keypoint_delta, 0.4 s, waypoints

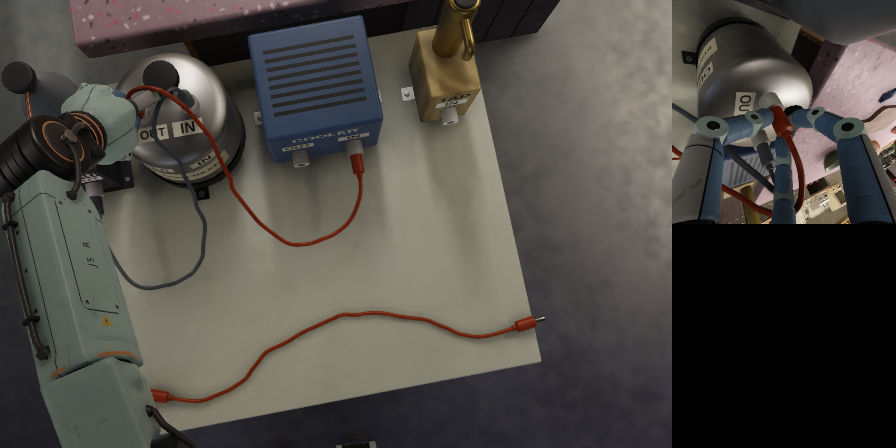R -277 875 267, 8 87 49, 4 -50 87, 22, tips 0 -21 146, 16 9 146, -16 9 146. Base. Camera 1096, 0 99 12, 100 0 0

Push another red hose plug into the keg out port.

R500499499500507488501493511t500496501i505503501m491506501
